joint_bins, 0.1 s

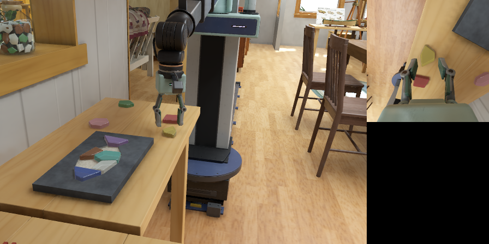R joints 1 78 150 143 0 -77 -27, 787 -9 39, 0 0 -100, 44 -90 0, 49. Torso joints 639. Camera 1594 184 357, -92 -17 -36, -20 98 4

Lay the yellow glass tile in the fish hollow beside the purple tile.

128 127 128 128 128 129 128 131 128
